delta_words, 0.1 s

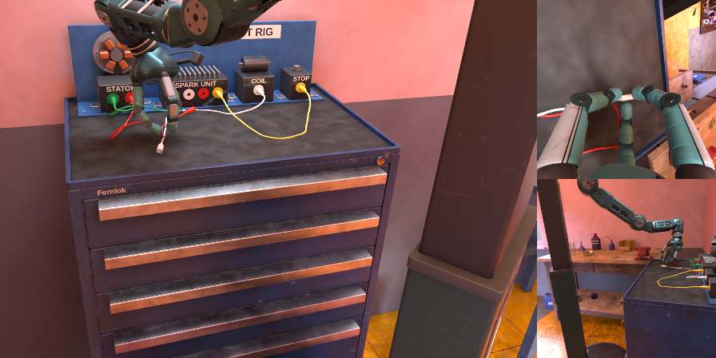R -187 410 993, 26 88 -40, -44 -27 -86, 18, tips 0 -17 152, 15 9 152, -15 9 153. Base. Camera 1418, 2 47 88, 100 -5 0

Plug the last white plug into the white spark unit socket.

R right 11 down 5 near 2 tipaway 1 ccw 10 tipright 3 open 1t500500500i501501500m500500500 B500500500
